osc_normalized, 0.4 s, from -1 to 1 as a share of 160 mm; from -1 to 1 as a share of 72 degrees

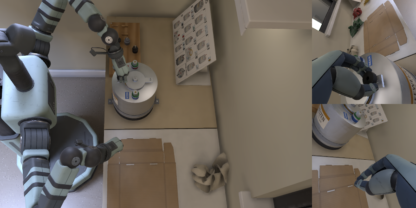R 360 -265 1047, 0 0 -100, 83 56 0, 0, tips 13 37 104, 14 46 105, 5 37 57, -8 35 50. L 421 59 1031, 3 0 -100, -38 92 -1, 20, tips 13 -20 104, 20 -53 106, 5 -53 105, -8 -37 46. Base. Camera 372 -599 2264, 14 38 -91, 99 -14 9

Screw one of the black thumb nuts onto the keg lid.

[0.000, 0.000, 0.000, 0.000, 0.000, 0.000, 0.99, 0.000, 0.000, 0.000, 0.000, 0.000, 0.000, 0.000, 0.000, 0.000, 0.000, 0.000, 0.000, 0.002, 0.004, 0.018, 0.000, 0.000, 0.000, 0.87, 0.000, 0.000, 0.000, 0.000, 0.000, 0.000, 0.000, 0.000, 0.000, 0.000, 0.000, 0.000, 0.000, 0.000, 0.000]
